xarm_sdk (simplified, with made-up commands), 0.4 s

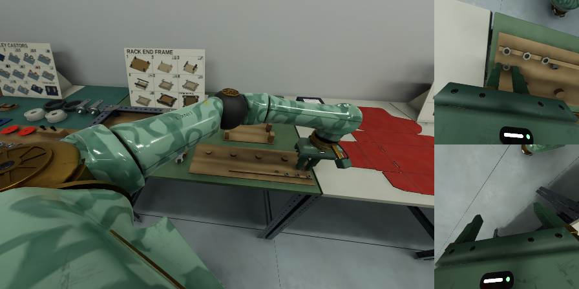R 342 -457 207, 0 -1 -100, 0 100 -1, 110. L 617 30 18, 0 0 -100, -59 81 0, 24. Base. Head 42 46. Camera 180 54 448, 51 47 -72, 67 -74 0
right.set_servo_cartesian([341.6, -457.3, 207.3, -179.6, 0.0, -179.8])
right.set_gripper_position(850)
left.set_servo_cartesian([616.6, 29.8, 17.6, -179.9, 0.3, -143.9])
left.set_gripper_position(189)
base.move(0.0, 0.0, 0.0)
head.move(42.4, 45.8)

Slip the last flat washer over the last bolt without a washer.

right.set_servo_cartesian([341.3, -457.2, 207.5, -179.6, 0.1, -179.8])
left.set_servo_cartesian([617.3, 29.5, 9.8, -179.8, 0.4, -144.0])
base.move(0.0, 0.1, 0.0)
head.move(42.2, 45.8)
